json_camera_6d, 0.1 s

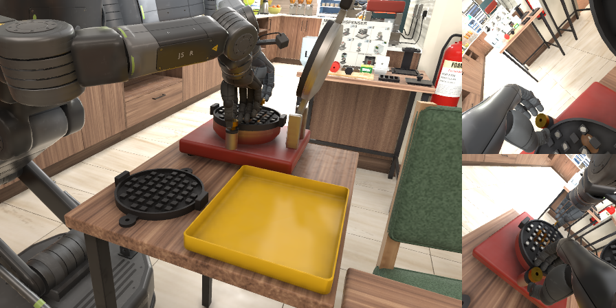R 3 -79 772, -6 90 43, 27 -40 88, 31, tips 15 23 124, 20 70 125, 3 69 125, -12 70 122, -28 73 109. L 84 -156 948, -5 90 42, -55 33 -77, 31, tips 15 -24 124, 21 -70 125, 4 -70 125, -12 -70 122, -28 -72 109. Base. Camera 1116, 5 -91 -42
{"right": {"position": [0.003, -0.079, 0.772], "rotation": [-0.960, -0.170, 0.222, 0.273, -0.397, 0.876], "gripper": 0.031, "thumb": [0.015, 0.023, 0.124], "index": [0.020, 0.070, 0.125], "middle": [0.003, 0.069, 0.125], "ring": [-0.012, 0.070, 0.122], "little": [-0.028, 0.073, 0.109]}, "left": {"position": [0.084, -0.156, 0.948], "rotation": [0.836, 0.269, -0.479, -0.547, 0.330, -0.770], "gripper": 0.031, "thumb": [0.015, -0.024, 0.124], "index": [0.021, -0.070, 0.125], "middle": [0.004, -0.070, 0.125], "ring": [-0.012, -0.070, 0.122], "little": [-0.028, -0.072, 0.109]}, "base": [0.000, 0.000, 0.000]}

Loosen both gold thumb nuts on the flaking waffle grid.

{"right": {"position": [0.002, -0.080, 0.771], "rotation": [-0.841, -0.272, 0.467, 0.537, -0.329, 0.777], "gripper": 0.031, "thumb": [0.015, 0.023, 0.124], "index": [0.020, 0.071, 0.125], "middle": [0.004, 0.069, 0.125], "ring": [-0.012, 0.071, 0.122], "little": [-0.028, 0.073, 0.109]}, "left": {"position": [0.082, -0.156, 0.948], "rotation": [0.643, 0.353, -0.680, -0.764, 0.239, -0.599], "gripper": 0.031, "thumb": [0.015, -0.023, 0.124], "index": [0.021, -0.071, 0.125], "middle": [0.004, -0.069, 0.125], "ring": [-0.012, -0.070, 0.122], "little": [-0.028, -0.072, 0.109]}, "base": [0.000, 0.000, 0.000]}
